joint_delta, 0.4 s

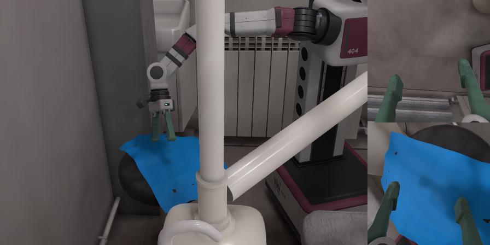R joints -61 80 55 -3 45 -37, 133 -704 625, 53 -8 -84, -81 -36 -47, 100. L joints 31 66 74 62 -112 -7, 411 569 704, 0 0 -100, 0 -100 0, 100. Torso joints 474. Camera 1366 -892 1446, -83 18 -52, 23 97 -4

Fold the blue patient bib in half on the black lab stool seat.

R501599510287508772500
